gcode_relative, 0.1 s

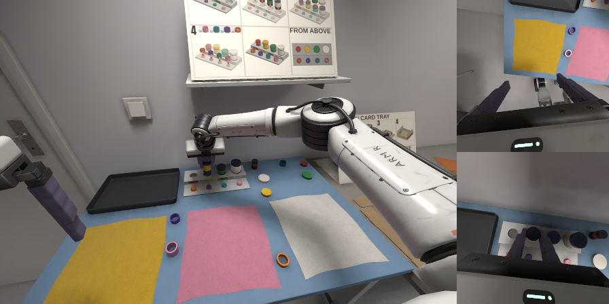R 700 -191 78, 48 -13 -87, -26 -97 0, 34. L 398 189 240, 0 0 -100, 0 -100 0, 128. Base. Head -25 32. Camera 151 -38 491, 77 -36 -53, -42 -91 0

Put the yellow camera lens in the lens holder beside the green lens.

T1 G91 G1 X0.4 Y-0.2 Z-2.8 A0.0 B0.0 C0.0 S0.0
